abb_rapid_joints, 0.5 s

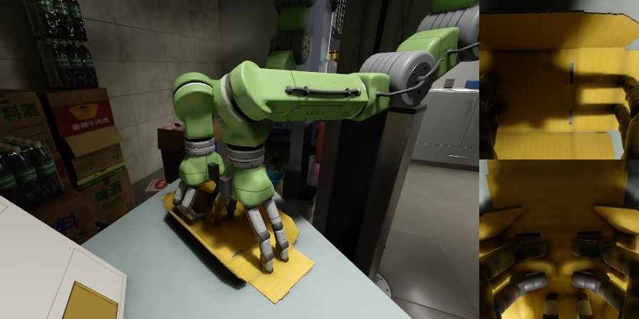R joints -18 9 30 58 139 120 -26, 523 -53 -1, 0 0 -100, -100 -5 0, 24, tips 18 -20 130, 18 20 130, -18 20 130, -18 -20 130. L joints -16 -4 55 44 141 116 68, 511 75 14, 0 0 -100, -1 100 0, 126, tips 18 74 147, 18 -74 147, -18 -74 146, -18 74 146. Torso joints 757. Base. Camera 722 330 304, -57 -73 -38, -78 62 -2
T_ROB_R: MoveAbsJ [-18.1,8.7,30.2,58.1,139.2,119.8,-25.6], vmax, fine, tool0;
T_ROB_R: g_MoveTo 24.0;
T_ROB_R: Set_thumb [18.4,-19.7,130.5];
T_ROB_R: Set_index [18.4,20.2,130.3];
T_ROB_R: Set_middle [-18.4,19.6,130.2];
T_ROB_R: Set_ring [-18.4,-19.9,130.3];
T_ROB_L: MoveAbsJ [-16.0,-4.2,54.9,43.8,141.4,115.6,68.2], vmax, fine, tool0;
T_ROB_L: g_MoveTo 126.1;
T_ROB_L: Set_thumb [18.2,74.4,146.9];
T_ROB_L: Set_index [18.4,-74.1,146.6];
T_ROB_L: Set_middle [-18.4,-74.1,146.4];
T_ROB_L: Set_ring [-18.4,73.9,146.0];
Set_torso [757.3];
Set_base [0.0,0.0,0.0];

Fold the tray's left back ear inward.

T_ROB_R: MoveAbsJ [-17.9,9.8,27.9,57.2,141.2,116.5,-23.9], vmax, fine, tool0;
T_ROB_R: g_MoveTo 21.1;
T_ROB_R: Set_thumb [18.4,-17.5,129.3];
T_ROB_R: Set_index [18.4,17.3,128.8];
T_ROB_R: Set_middle [-18.4,16.9,128.9];
T_ROB_R: Set_ring [-18.4,-15.1,128.3];
T_ROB_L: MoveAbsJ [-15.8,-4.1,53.0,43.6,142.7,113.4,69.1], vmax, fine, tool0;
T_ROB_L: g_MoveTo 117.9;
T_ROB_L: Set_thumb [17.9,68.3,148.7];
T_ROB_L: Set_index [18.4,-67.0,149.6];
T_ROB_L: Set_middle [-18.4,-71.0,148.4];
T_ROB_L: Set_ring [-18.4,71.3,147.5];
Set_torso [755.8];
